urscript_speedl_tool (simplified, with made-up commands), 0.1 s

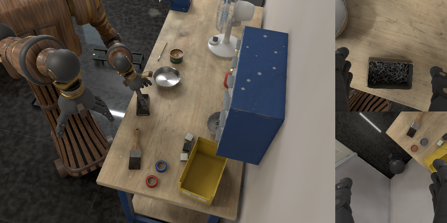R -231 732 491, 0 100 0, 86 0 50, 126, tips 0 -75 145, 23 74 147, 0 74 147, -23 74 147. L -92 1158 942, 41 91 -3, 3 -4 -100, 126, tips 0 76 145, 23 -74 147, 0 -74 147, -23 -74 147. Camera 1253, 1 81 59, 100 -1 0

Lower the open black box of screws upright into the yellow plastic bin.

right: speedl(in_tool([0.000, 0.000, 0.000, 0.00, 0.00, 0.00]), a=5)
right: rq_move(0)
right: set_thumb([0.000, 0.000, 0.000])
right: set_index([0.000, 0.000, 0.000])
right: set_middle([0.000, 0.000, 0.000])
right: set_ring([0.000, 0.000, 0.000])
left: speedl(in_tool([-0.098, 0.007, 0.117, 0.00, 0.00, 0.00]), a=5)
left: rq_move(0)
left: set_thumb([0.000, 0.000, 0.000])
left: set_index([0.000, 0.000, 0.000])
left: set_middle([0.000, 0.000, 0.000])
left: set_ring([0.000, 0.000, 0.000])
